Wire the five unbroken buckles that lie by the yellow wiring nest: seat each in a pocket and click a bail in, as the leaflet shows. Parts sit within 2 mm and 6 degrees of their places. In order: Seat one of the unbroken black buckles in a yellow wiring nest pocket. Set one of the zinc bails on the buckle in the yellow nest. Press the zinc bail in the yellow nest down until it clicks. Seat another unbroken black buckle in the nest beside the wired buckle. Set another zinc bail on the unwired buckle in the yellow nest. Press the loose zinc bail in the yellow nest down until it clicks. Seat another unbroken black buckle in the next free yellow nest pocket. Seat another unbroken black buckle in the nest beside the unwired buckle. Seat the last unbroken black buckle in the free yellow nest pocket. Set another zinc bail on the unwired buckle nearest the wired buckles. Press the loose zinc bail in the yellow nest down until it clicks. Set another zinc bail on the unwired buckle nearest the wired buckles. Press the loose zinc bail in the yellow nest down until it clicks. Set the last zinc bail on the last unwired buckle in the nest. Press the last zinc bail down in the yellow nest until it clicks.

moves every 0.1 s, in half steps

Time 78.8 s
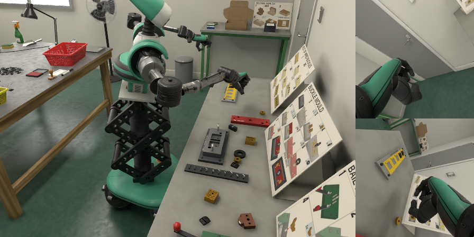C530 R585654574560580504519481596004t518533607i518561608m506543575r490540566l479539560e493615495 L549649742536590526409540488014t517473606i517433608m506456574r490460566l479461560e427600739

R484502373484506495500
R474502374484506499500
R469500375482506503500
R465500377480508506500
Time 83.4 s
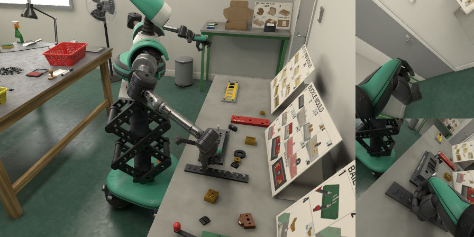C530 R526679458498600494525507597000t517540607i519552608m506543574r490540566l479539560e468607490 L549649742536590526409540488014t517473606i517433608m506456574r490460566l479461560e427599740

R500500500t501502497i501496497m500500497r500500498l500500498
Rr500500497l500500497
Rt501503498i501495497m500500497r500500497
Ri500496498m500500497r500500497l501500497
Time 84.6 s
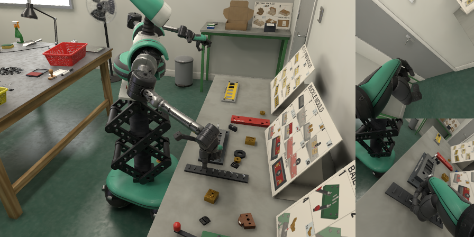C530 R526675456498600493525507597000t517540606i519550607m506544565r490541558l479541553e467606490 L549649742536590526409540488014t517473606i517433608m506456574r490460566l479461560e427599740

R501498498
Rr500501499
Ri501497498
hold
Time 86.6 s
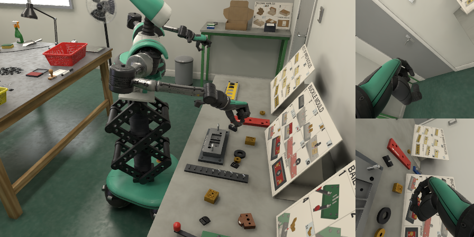C530 R569654497548583470565490575000t518541606i520549607m506545564r490542557l479541552e451600492 L549649742536590526409540488014t517473606i517433608m506456574r490460566l479461560e427599739

R568502575518516476500
R549502560515512484500
R536502552513510487500
R534502550515508488500
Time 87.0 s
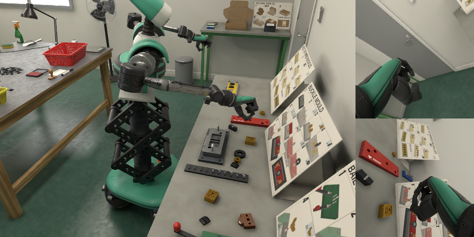C530 R581654510555579474570473566000t518541606i520549607m506545564r490542557l479541552e460598491 L549649742536590526409540488014t517473606i517433608m506456574r490460566l479461560e427599739

R533500559516510489500
R532500568521512490500
R532498575523512491500
R534498591527514491500
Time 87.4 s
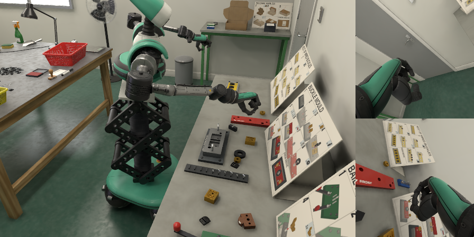C530 R588655524559579481572460557000t518541606i520549607m506545564r490542557l479541552e466607490 L549649742536590526409540488014t517473606i517433608m506456574r490460566l479461560e427599739

R538498608533516490500
R542496620535518489500
R541498621537518491500
R533498623537518495500
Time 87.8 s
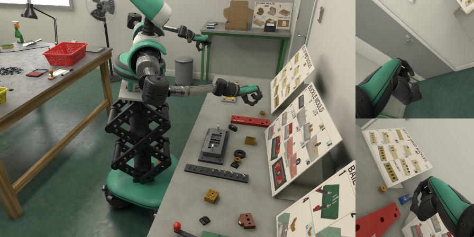C530 R596654548562578492575444536000t518541606i520549607m506545564r490542557l479541552e483612492 L549649742536590526409540488014t517473606i517433608m506456574r490460566l479461560e427599739

R524498622537520498500e601508532
R511498624536520504500
R498496625533520507500
R487500627532520513500
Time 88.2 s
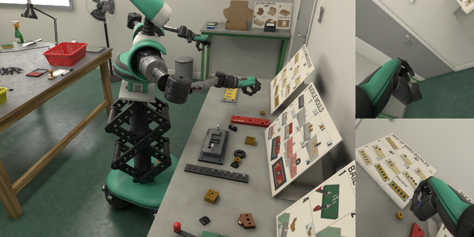C530 R599654573560580504579440510000t518541606i520549607m506545564r490542557l479541552e503614500 L549649742536590526409540488014t517473606i517433608m506456574r490460566l479461560e427599739

R483498627530520517500e598508573
R478500626529520518500
R478498626527522517500
R479500625528522520500e582518605
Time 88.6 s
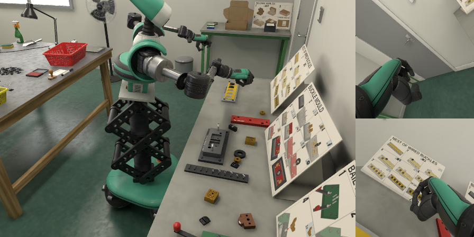C530 R595654600552584512585450486000t518541606i520549607m506545564r490542557l479541552e522617516 L549649742536590526409540488014t517473606i517433608m506456574r490460566l479461560e427599739

R481500626528522520500e572514613
R482508617521522523500e560516614
R484520606514520526500e546520613
R488540590507516530500e533522604
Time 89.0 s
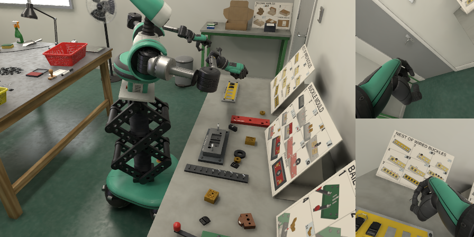C530 R591657624540590519588467466000t518541606i520549607m506545564r490542557l479541552e535620540 L549649742536590526409540488014t517473606i517433608m506456574r490460566l479461560e427600739

R491554577500514533500e521512597
R493560562496512533500e515508588
R494558553492510531500e507510581
R495548537494508525500
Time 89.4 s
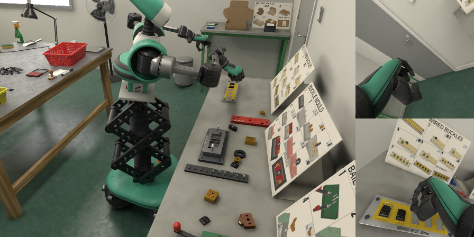C530 R589669638520597514590487458000t518541606i520549607m506545564r490542557l479541552e539623558 L549649742535590526409539488014t517473606i517433608m506456574r490460566l479461560e427600739

R497528527496504517500
R498514511
R498504503
hold
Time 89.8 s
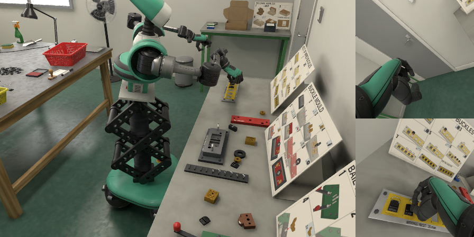C530 R588673641513598512590493456000t518541606i520549607m506545564r490542557l479541552e538625564 L549649742536590526409540488014t517473606i517433608m506456574r490460566l479461560e427599739

hold
R503504499496508502500
R503510499495516504500
R500516500492522505500
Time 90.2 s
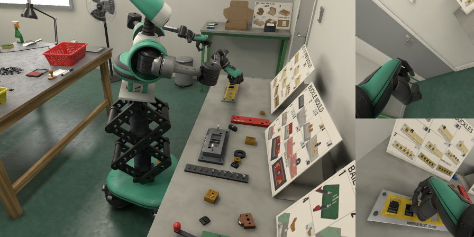C530 R588674641512599509587494452000t518541606i520549607m506545564r490542557l479541552e538625567 L549649742536590526409540488014t517473606i517433608m506456574r490460566l479461560e427599739

R501520498491524506500
R500518500492518505500
R502514501496510502500
R500510500
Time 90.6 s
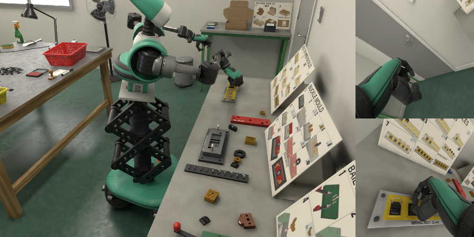C530 R589678641510599503581494441000t518541606i520549607m506545564r490542557l479541552e537627573 L549649742536590526409540488014t517473606i517433608m506456574r490460566l479461560e427599739

R501506498
hold
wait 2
Rt501502499i500498499
Rt500501500i500499500
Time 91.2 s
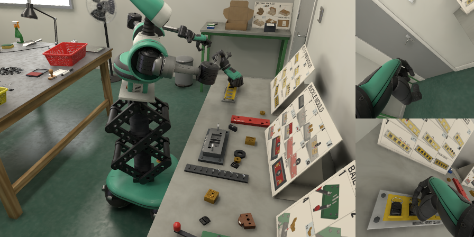C530 R589678641510599503581493441000t518541606i520549607m506545564r490542557l479541552e537627573 L549649742536590526409540488014t517473606i517433608m506456574r490460566l479461560e427599739

Rt500499500i500501500
Rt500498500i500502500
Rt500497500i500503500
Rt500496500i500503501
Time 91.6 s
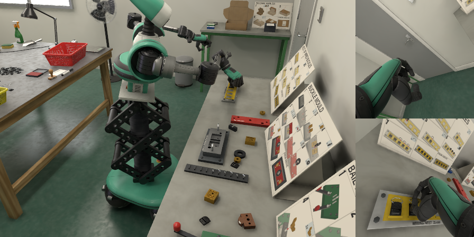C530 R589678641510599503581493441000t517539606i520551607m506545564r490542557l479541552e537627573 L549649742536590526409540488014t517473606i517433608m506456574r490460566l479461560e427599739

Ri500504501m500500501r500500501
Rt500499500i499505500m500499505r500500502l500500503
Rm500499507r500497504l500499503
Ri499502500m500499507r500499506
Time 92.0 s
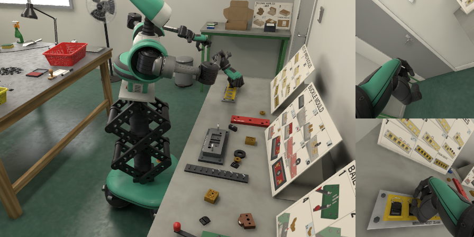C530 R589678641510599503581493441000t517537606i519556607m506544569r490541560l478541555e537627573 L549649742536590526409540488014t517473606i517433608m506456574r490460566l479461560e427599739

R501498498m500500505l500500502
Rr500501503l500500502
R501496498r500500502
R500494500r500500502l500500502
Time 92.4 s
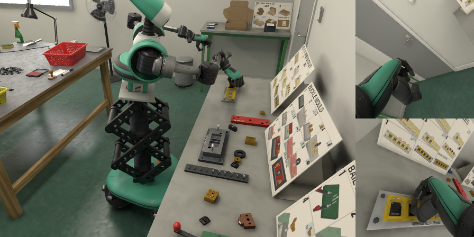C530 R589678641510599503581493441000t517537606i519557608m506544574r490541564l478540557e537627573 L549649742536590526409540488014t517473606i517433608m506456574r490460566l479461560e427599739

R500492500m500500501
R500490500r500500501
R500488500500490500500l501499501
R500486500497472501500e506484473
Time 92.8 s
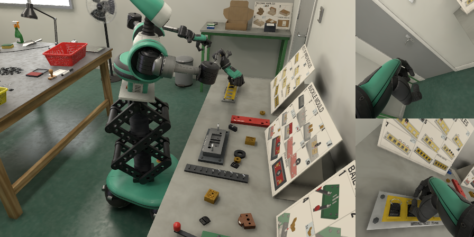C530 R589676641510599503582494443000t517537606i519557608m506544574r490541566l478540559e538626572 L549649742536590526409540488014t517473606i517433608m506456574r490460566l479461560e427599739

R499488502494448501500e509480453
R497492501493426500500e507480433
R497496501492414502500l500500501e502486423
R497494501492408502500
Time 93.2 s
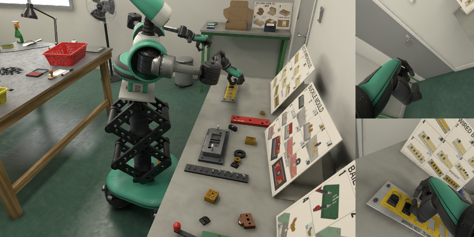C530 R589675641508600502599493487000t517537606i519557608m506544574r490540566l479539559e539622560 L549649742536590526409540488014t517473606i517433608m506456574r490460566l479461560e427599739

R497498501493408503500
R497498501495408504500e493486436
R497496501496408502500
R496496502496406502500
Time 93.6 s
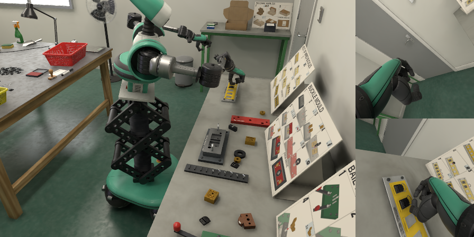C530 R588675641504600500587496550000t517537606i519557608m506544574r490540566l479539560e538620548 L549649742536590526409540488014t517473606i517433608m506456574r490460566l479461560e427599739

R498496503498408503500
R499496502500410504500
R500498500500422504500
R499498502501440503500
